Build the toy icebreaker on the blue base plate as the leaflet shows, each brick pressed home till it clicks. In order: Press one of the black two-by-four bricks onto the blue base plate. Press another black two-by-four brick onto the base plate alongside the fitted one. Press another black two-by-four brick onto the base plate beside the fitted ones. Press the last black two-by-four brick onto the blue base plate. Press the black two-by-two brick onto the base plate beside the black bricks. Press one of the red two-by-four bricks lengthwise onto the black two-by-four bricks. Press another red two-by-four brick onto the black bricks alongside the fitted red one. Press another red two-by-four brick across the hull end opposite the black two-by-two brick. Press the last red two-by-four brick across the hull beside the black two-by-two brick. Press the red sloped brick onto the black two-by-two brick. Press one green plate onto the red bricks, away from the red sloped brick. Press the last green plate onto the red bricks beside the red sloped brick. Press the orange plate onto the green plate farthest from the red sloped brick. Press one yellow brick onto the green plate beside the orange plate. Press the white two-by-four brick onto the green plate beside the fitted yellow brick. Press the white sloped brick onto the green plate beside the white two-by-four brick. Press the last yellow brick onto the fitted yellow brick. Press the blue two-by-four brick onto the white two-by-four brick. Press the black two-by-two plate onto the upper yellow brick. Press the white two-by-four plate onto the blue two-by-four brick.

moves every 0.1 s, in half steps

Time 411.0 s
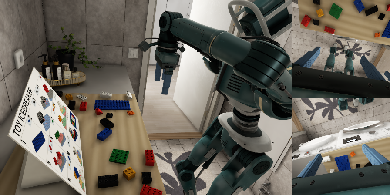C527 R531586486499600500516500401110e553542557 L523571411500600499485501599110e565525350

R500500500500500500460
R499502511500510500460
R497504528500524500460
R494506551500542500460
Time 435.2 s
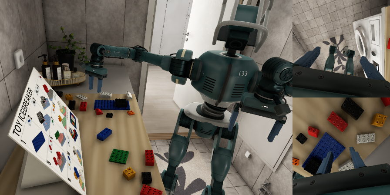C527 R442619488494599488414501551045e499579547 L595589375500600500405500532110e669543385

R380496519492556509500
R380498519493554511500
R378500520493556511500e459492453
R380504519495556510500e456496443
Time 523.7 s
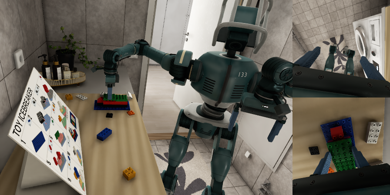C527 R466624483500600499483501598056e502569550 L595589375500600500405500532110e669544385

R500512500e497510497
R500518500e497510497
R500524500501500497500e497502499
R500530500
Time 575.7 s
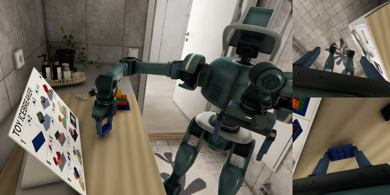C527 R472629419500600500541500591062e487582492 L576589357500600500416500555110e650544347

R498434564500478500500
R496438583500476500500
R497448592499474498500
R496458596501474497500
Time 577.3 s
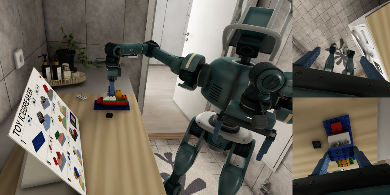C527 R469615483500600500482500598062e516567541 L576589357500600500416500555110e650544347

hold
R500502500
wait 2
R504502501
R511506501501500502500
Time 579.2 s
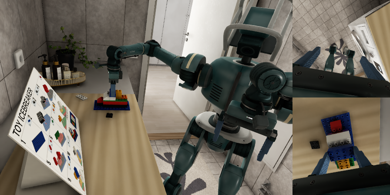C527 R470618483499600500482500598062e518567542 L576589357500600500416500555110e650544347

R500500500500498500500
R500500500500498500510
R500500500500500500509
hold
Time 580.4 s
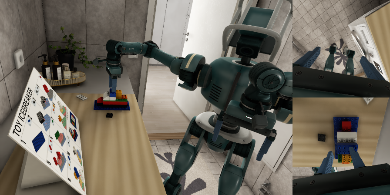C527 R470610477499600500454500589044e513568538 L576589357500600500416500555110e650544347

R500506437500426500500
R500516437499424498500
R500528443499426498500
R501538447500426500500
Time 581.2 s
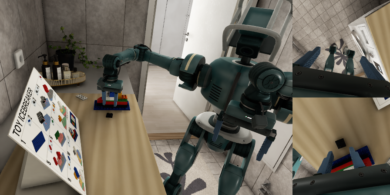C527 R471623457500600500400500507044e502571526 L576589357500600500416501555110e650544347

R501524497500476500500
R500508500
hold
hold
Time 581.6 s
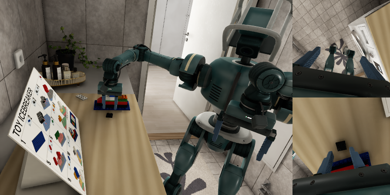C527 R471626457500600500400500496044e501571526 L576589357500600500416500555110e650544347

R499518503
R499534503
R501540502
R500534500
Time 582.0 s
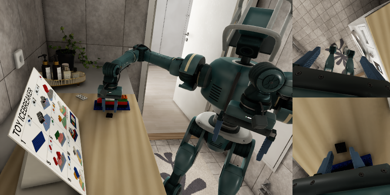C527 R471632457500600500400500496044e501571526 L576589357500600500416500555110e650544347

R500528500
R499518498
R500510500
hold
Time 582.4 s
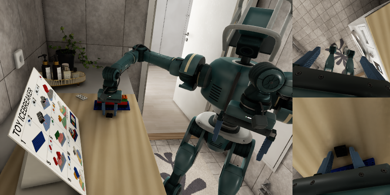C527 R471636457500600500400500496044e501571526 L576589357500600500416500555110e650544347

hold
R500498500500500500471
hold
hold
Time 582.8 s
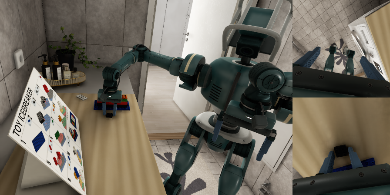C527 R471636457500600500400500496034e501571526 L576589357500600500416500555110e650544347

hold
hold
hold
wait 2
R501474502500498500500
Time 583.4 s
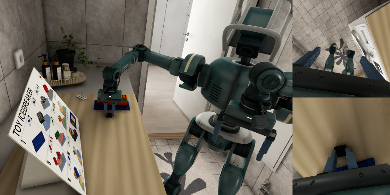C527 R471636457500600500400500496024e501571526 L576589357500600500416500555110e650544347

R501444504500496500500
R504414511498494501500e510504516
R508402525500492500500e517500520
R513402544500490500500e524496528
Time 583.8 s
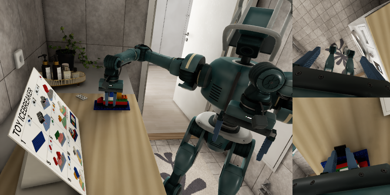C527 R472620460499600499400499492024e503571529 L576589357500600500416500555110e650544347

R517416564501490497500
R522440577499492498500
R522464583500492500500
R520490578502492499500
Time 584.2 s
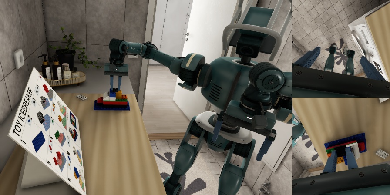C527 R475607475500600499401499486024e513569539 L576589357500600500416500555110e650544347

R517510562502494499500
R511524540
R506524519500498500500
R502516506
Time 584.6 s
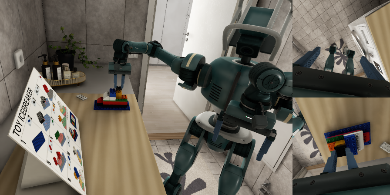C527 R478610485500600500402500483024e522568545 L576589357500600500416500555110e650544347

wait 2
R500500500
hold
R501504502
R501508502
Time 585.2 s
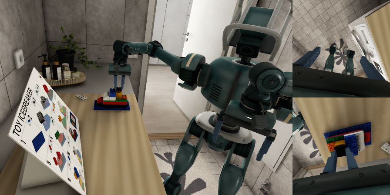C527 R478611485500600500402500482024e522568545 L576589357500600500416500555110e650544347

R501510502
R498508501
R498510501
R500516500
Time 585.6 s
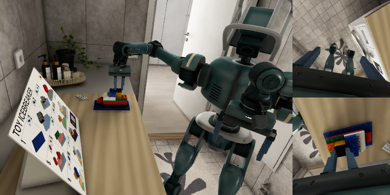C527 R478613485500600500402500482024e522568545 L576589357500600500416500555110e650544347

R500522500499500498500
R500524500
R500522500
hold
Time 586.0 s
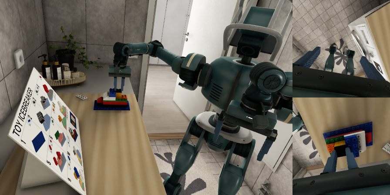C527 R478614485500600499402500482025e523568545 L576589357500600500416500555110e650544347

hold
R500512500
R500502500500500500500e500506500
R500500500e500506500
R500498500500500500515e501506502
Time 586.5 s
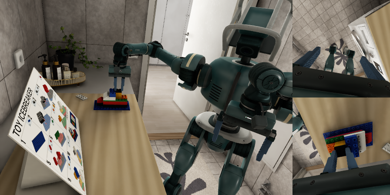C527 R478614485500600499402500482024e523568545 L576589357500600500416501555110e650544347

hold
hold
hold
R498498501
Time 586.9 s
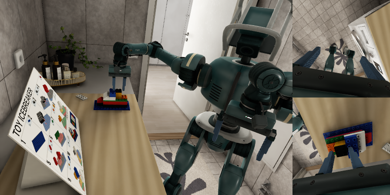C527 R478614485500600499402500482039e523569545 L576589357500600500416500555110e650544347

R488482502500506500500
R472466505500514500540
R439468514500526500540
R410482522500534500540
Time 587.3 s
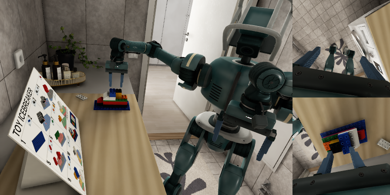C527 R471608486500600499400500492049e519568543 L576589357500600500416500555110e650544347

R396498524500538500533
R393510525503540501500
R393520525503540501500
R394528525501540502500
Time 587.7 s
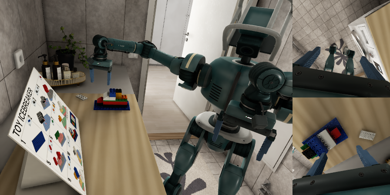C527 R452609490501600500401501517081e509568535 L576589357500600500416500555110e650544347

R396536524501540502500
R403542524501538502500
R418548519501534502500
R437552515501530502500
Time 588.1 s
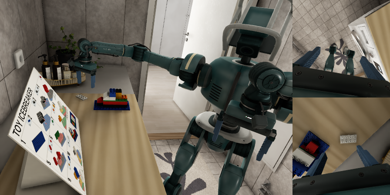C527 R430618495501600499411501546082e499572523 L576589357500600500416500555110e650544347

R461550509503522503500
R479542505503516503500
R492524503501508502500
hold
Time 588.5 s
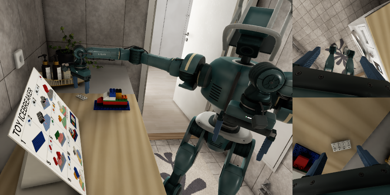C527 R425626496500600500417500556082e496574519 L576589357500600500416500555110e650544347

hold
R500500500
R500506500
R500528500
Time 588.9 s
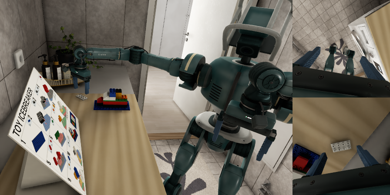C527 R425627496500600500417500556082e497574519 L576589357500600500416500555110e650544347

R500548500
R500552500
R500544500
R500524500
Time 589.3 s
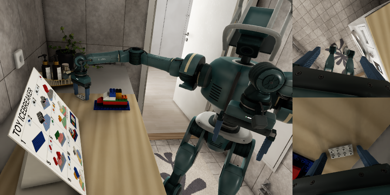C527 R425637496500600500417500556082e496574519 L576589357500600500416500555110e650544347

hold
R500500500
R500500500500500500472
hold
hold
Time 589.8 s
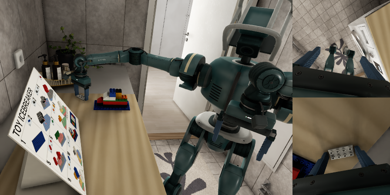C527 R425638496500600500417500556067e496575518 L576589357500600500416500555110e650544347

hold
hold
hold
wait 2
R504474499500508500500
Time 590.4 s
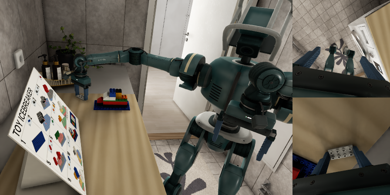C527 R425637496500600500417500556063e496575518 L576589357500600500416500555110e650544347

R513448496500518500500
R535428490500530500500
R557424481500538500500e530484547
R574428475500542500500e538488551
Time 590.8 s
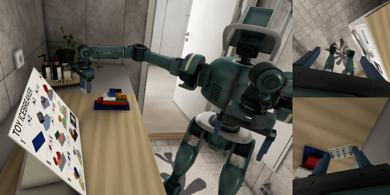C527 R433622494499600500432499574063e501571525 L576589357500600500416501555110e650544347

R583436472499542498500
R592446471499544498500
R595454468499544498500
R593466469499540498500
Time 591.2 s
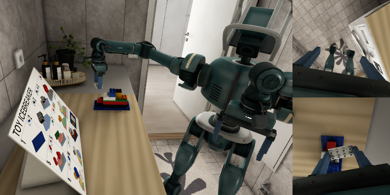C527 R452611488499600500458499591063e509569535 L576589357500600500416501555110e650544347

R589476470499536498500
R578490474499532498500
R563504479499528498500
R540516487499518498500
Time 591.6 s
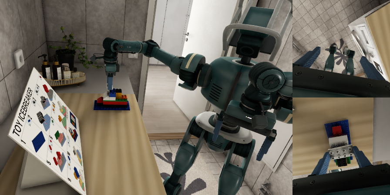C527 R466610484499600500477499597063e515567540 L576589357500600500416500555110e650544347

R521522493499512498500
R507516496
hold
R500500500
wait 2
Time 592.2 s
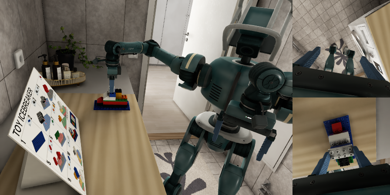C527 R468613483500600500482500598063e516566541 L576589357500600500416500555110e650544347

hold
hold
R498500501
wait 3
R506504500
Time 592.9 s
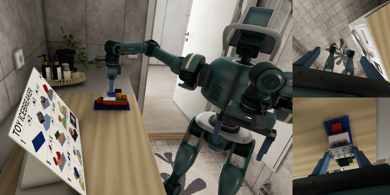C527 R468613483500600500482500598063e516566541 L576589357500600500416500555110e650544347

R511506501
R511506501
R504504501
R502504499
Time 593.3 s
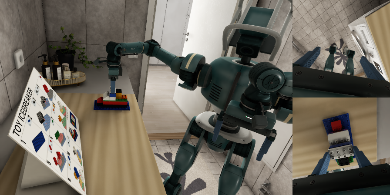C527 R470614483500600500482500598063e517566541 L576589357500600500416500555110e650544347

R500506500e501508502
R500512500
R500518500
R500526500499500498500
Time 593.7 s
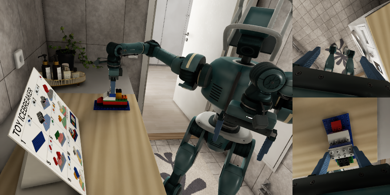C527 R470614483499600500482500598063e517567542 L576589357500600500416500555110e650544347

R500532500
R500528500
hold
hold
R500514500
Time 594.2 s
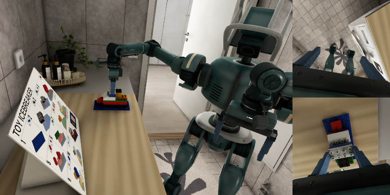C527 R470615483499600499482501598063e518567542 L576589357500600500416500555110e650544347

R500504500501500497500
R500500500
R500500500502500499510
R500500500502500499508
